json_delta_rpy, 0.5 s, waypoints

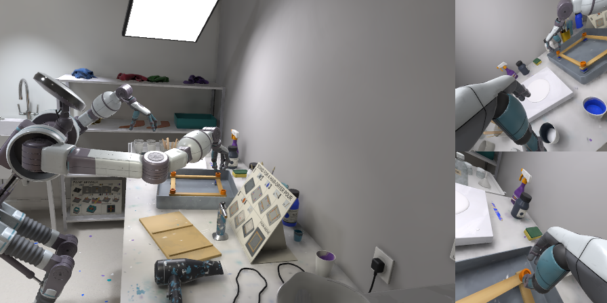R 971 81 904, 0 1 -100, 82 57 1, 34, tips 22 31 153, 30 85 155, 6 85 154. L 563 463 1047, 0 1 -100, -99 17 0, 119, tips 21 14 152, 30 -130 154, 6 -130 154. Base. Camera 422 -1787 1560, 29 92 -27, 96 -28 8

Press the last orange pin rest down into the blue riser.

{"right": {"position": {"x": 19.7, "y": 10.4, "z": -14.7}, "rotation": {"roll": 0.0, "pitch": 0.3, "yaw": 0.0}, "grip": 0.28, "thumb": {"thumb_x": -0.2, "thumb_y": -0.2, "thumb_z": 0.0}, "index": {"index_x": 0.0, "index_y": 0.1, "index_z": 0.0}, "middle": {"middle_x": 0.0, "middle_y": 0.8, "middle_z": 0.0}}, "left": {"position": {"x": 0.6, "y": 0.3, "z": -0.1}}, "base": {"forward": 0.0, "left": 0.1, "turn_left": 0.0}}
